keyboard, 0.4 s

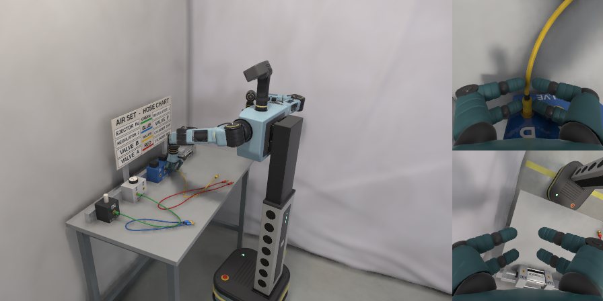R 188 732 2000, 0 100 0, -3 0 -100, 26, tips 19 -21 109, 19 22 109, -19 21 109, -19 -21 109. L -286 942 1695, 0 100 0, -41 -1 -91, 8, tips 18 13 107, 19 -11 107, -19 -14 107, -19 14 107. Base. Camera 971, 2 42 91, 100 -4 0

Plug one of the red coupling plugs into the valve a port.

L> d16 r42 s6 e2 z19 index 0 -1 0 middle 0 -1 1 ring 0 1 0
